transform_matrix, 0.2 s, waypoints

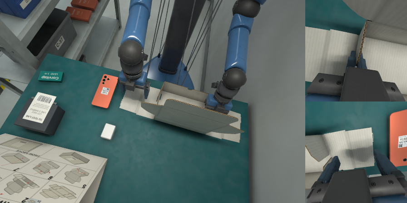R 479 -150 71, 10 7 -99, -4 -100 -8, 94. L 503 197 23, 46 -2 -89, -3 -100 0, 7. Base. Camera 765 -68 687, -39 0 -92, -22 97 10
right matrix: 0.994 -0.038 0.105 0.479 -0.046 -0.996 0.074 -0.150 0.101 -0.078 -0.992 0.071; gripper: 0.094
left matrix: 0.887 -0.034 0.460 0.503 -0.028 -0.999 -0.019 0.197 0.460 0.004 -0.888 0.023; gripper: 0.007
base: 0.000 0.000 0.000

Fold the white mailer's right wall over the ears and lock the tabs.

right matrix: 0.999 -0.046 0.015 0.478 -0.047 -0.995 0.089 -0.161 0.011 -0.090 -0.996 0.036
left matrix: 0.884 -0.033 0.467 0.503 -0.028 -0.999 -0.017 0.197 0.467 0.002 -0.884 0.019; gripper: 0.000
